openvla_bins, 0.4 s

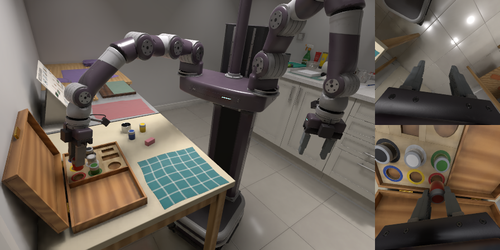R -373 117 683, -19 94 30, 79 33 -51, 31. L 406 88 660, -6 88 47, 94 21 -27, 54. Base. Camera 532, 6 -88 -47

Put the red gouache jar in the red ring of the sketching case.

126 145 135 128 129 128 70 128 128 128 128 128 128 146 128 128 128
